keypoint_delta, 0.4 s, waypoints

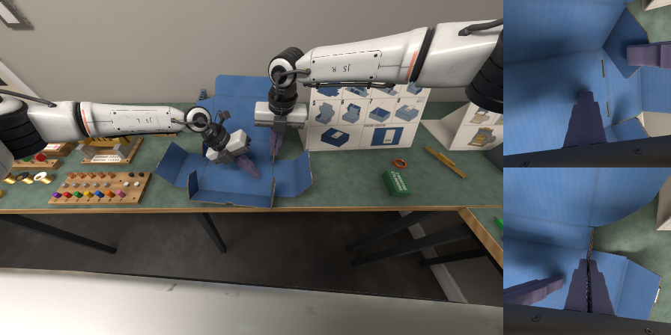R 75 408 382, 1 100 4, 100 0 -10, 3. L 14 464 328, 58 81 -6, 81 -58 -9, 0. Base. Head 4 53. Camera 1332, 0 80 61, 100 0 0

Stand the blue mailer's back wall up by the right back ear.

R494527451507497531498497532 L500506501497501501497501501 B500500500 E500499
